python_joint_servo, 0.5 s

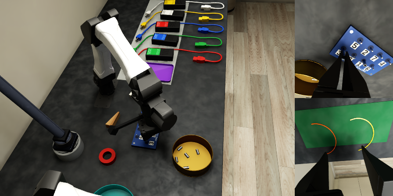R joints 1 24 76 80 90 -3, 395 -297 119, 0 1 -100, -6 100 1, 75. L joints 44 16 103 59 94 65, 274 52 45, 7 2 -100, -35 94 -1, 8. Camera 422 -390 788, -17 63 -75, 98 16 -9
right.servo_j([0.011, 0.412, 1.331, 1.393, 1.563, -0.048])
right.gripper.move(0.075)
left.servo_j([0.770, 0.278, 1.801, 1.024, 1.633, 1.130])
left.gripper.move(0.008)

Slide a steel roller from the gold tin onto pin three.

left.servo_j([0.770, 0.283, 1.819, 0.997, 1.635, 1.132])
left.gripper.move(0.000)
